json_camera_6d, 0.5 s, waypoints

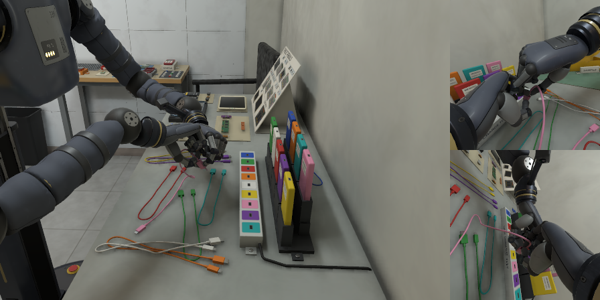R -61 26 838, 55 73 40, 44 -67 60, 0, tips 18 37 106, 19 53 108, 6 45 62, -10 43 56, -22 42 50. L -54 45 844, -6 95 -31, -70 18 70, 4, tips 17 -34 107, 19 -60 108, 7 -45 63, -10 -43 55, -22 -42 51. Base. Camera 1265, 1 -90 -44
{"right": {"position": [-0.061, 0.026, 0.838], "rotation": [-0.706, 0.152, 0.692, 0.443, -0.668, 0.598], "gripper": 0.000, "thumb": [0.018, 0.037, 0.106], "index": [0.019, 0.053, 0.108], "middle": [0.006, 0.045, 0.062], "ring": [-0.010, 0.043, 0.056], "little": [-0.022, 0.042, 0.050]}, "left": {"position": [-0.054, 0.045, 0.844], "rotation": [-0.715, -0.258, -0.649, -0.696, 0.180, 0.695], "gripper": 0.004, "thumb": [0.017, -0.034, 0.107], "index": [0.019, -0.060, 0.108], "middle": [0.007, -0.045, 0.063], "ring": [-0.010, -0.043, 0.055], "little": [-0.022, -0.042, 0.051]}, "base": [0.000, 0.000, 0.000]}

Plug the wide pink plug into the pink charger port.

{"right": {"position": [-0.060, 0.027, 0.837], "rotation": [-0.706, 0.150, 0.692, 0.445, -0.666, 0.599], "gripper": 0.000, "thumb": [0.018, 0.050, 0.099], "index": [0.021, 0.041, 0.101], "middle": [0.006, 0.045, 0.062], "ring": [-0.010, 0.044, 0.055], "little": [-0.021, 0.042, 0.051]}, "left": {"position": [-0.049, 0.027, 0.854], "rotation": [-0.716, -0.258, -0.649, -0.696, 0.181, 0.695], "gripper": 0.017, "thumb": [0.016, -0.022, 0.108], "index": [0.016, -0.071, 0.108], "middle": [0.007, -0.044, 0.066], "ring": [-0.010, -0.042, 0.058], "little": [-0.022, -0.041, 0.053]}, "base": [0.000, 0.000, 0.000]}
